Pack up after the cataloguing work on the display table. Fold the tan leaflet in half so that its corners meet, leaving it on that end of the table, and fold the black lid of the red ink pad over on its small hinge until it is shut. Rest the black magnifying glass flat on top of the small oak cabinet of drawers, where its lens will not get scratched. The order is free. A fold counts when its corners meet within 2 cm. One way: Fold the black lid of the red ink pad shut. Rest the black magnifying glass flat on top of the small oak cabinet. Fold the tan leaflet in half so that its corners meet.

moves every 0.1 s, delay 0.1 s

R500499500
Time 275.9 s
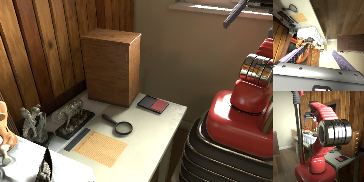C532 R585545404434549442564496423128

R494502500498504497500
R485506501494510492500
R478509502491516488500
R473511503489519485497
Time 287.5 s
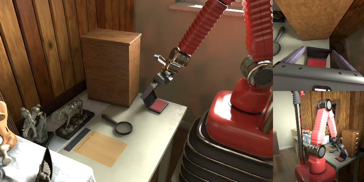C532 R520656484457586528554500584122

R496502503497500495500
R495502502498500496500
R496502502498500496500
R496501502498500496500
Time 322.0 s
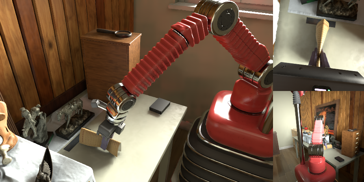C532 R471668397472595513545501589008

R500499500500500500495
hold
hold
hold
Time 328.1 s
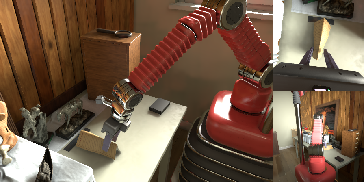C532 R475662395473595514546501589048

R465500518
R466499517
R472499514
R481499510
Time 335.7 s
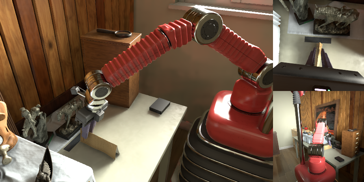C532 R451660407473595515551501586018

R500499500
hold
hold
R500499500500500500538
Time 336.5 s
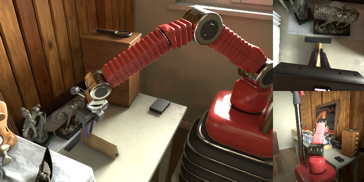C532 R451661407473595515551501586018

hold
hold
hold
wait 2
R513499492500502500506
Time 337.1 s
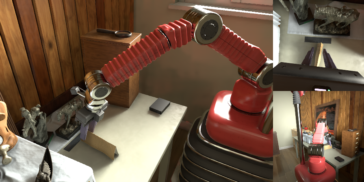C532 R451661407473595515551501586040

R525499485500504500510
R528498484500505501500
R523499487500504500500
R514499493
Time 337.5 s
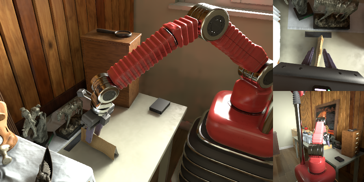C532 R459661402473595516555501583040

hold
hold
R500499500500500500460
R500499500500500500460
R500499500500500500460
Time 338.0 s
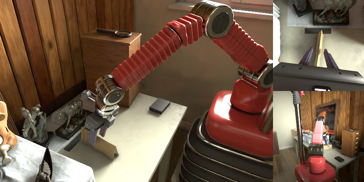C532 R463661400474595517557501582050

hold
R501499500500500500460
R501499500500500500466
hold
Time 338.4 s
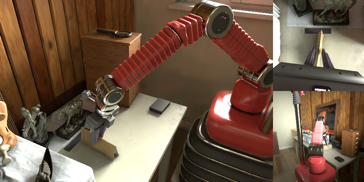C532 R463661400474595517557501582025

hold
hold
hold
hold
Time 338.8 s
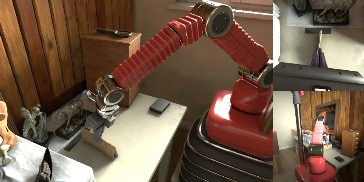C532 R463661400474595516557501582002

hold
R505499501496499503500
R510499502491498506500
R514498504487497508500
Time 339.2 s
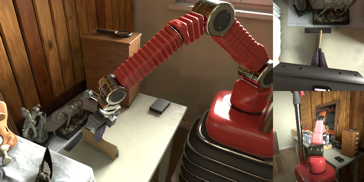C532 R464661401471595513556506583002

R516498504485497509500
R515499504485497508500
R514500503487497507500
R511500502489497506500
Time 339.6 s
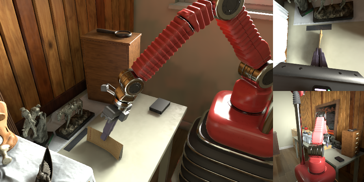C532 R470661402459591492550530581002

R508500501491498505500
R505500501493499503500
R504500500495499502500
R503500500497499502500
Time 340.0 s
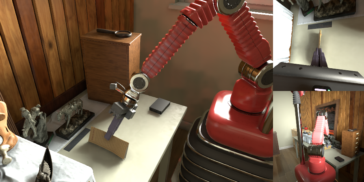C532 R474661403454586480546542578002

R502499500497499502500
R503499500496499502500
R502499499496499502500
R502499499496499502500
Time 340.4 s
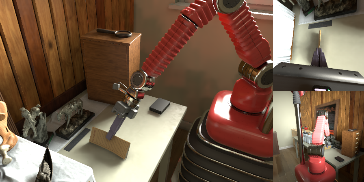C532 R475662404452584476544547577002

R502499500496500502500
R502499501496500503500
R504500501495499503500
R505501501493498504500
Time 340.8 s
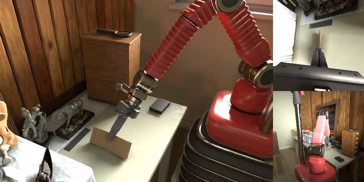C532 R476663404449581471542552574002

R507501503490498506500
R508502505489498507500
R507501505490499507500
R506501503492499505500
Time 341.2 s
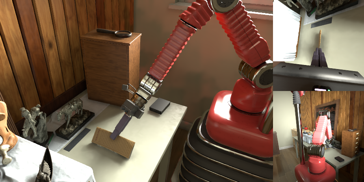C532 R480664406444572459535565567002

hold
hold
hold
R500499500500500500540
R500499500499500500540
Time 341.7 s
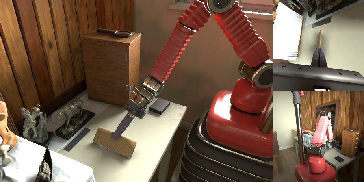C532 R481664406442568455533570564002

R500499500499500500540
R501498500500500500540
R501498500500500500532
hold
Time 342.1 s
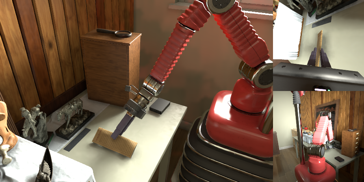C532 R481664406442568455533570563021

hold
R500499500
R502497503501500500500
R506493512503500499500
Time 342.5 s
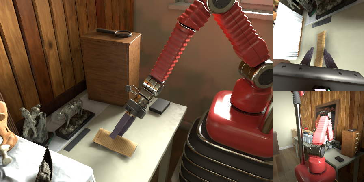C532 R481664406442568454533570563044

R509487516505500498524
R506482510508499496500
R503478502510499494529
R501479500510500495500
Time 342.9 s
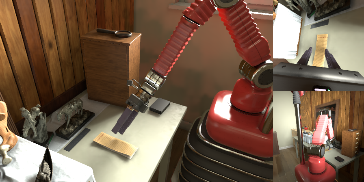C532 R484660411445573459535565568062

R501483500508500496500
R501487499506500496508
R501489500505500497500
R501490500504500498507
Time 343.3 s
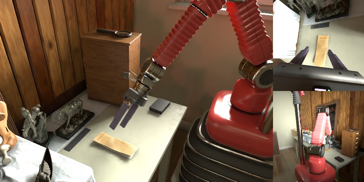C532 R484652411450580468538553575088

R500491499504500498500
R500491500504500497506
R501491500504500497500
R501491501504500498507
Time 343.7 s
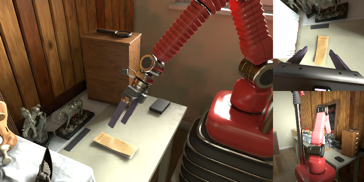C532 R483648411452584473540548578101

R501491500504500498500
R500492500504501498500
R500495501
R500498501501500500500
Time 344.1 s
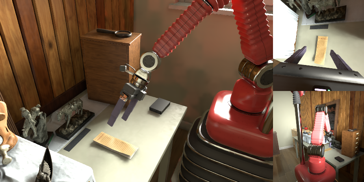C532 R483644411454586478541542581108

hold
hold
hold
hold
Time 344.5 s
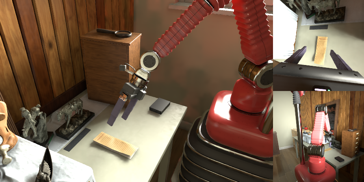C532 R483644411454586479541542581108

hold
hold
hold
hold
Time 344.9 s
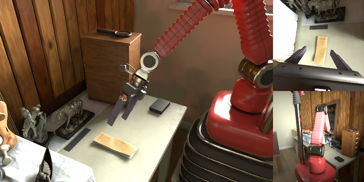C532 R483644411454586479541542581108

done
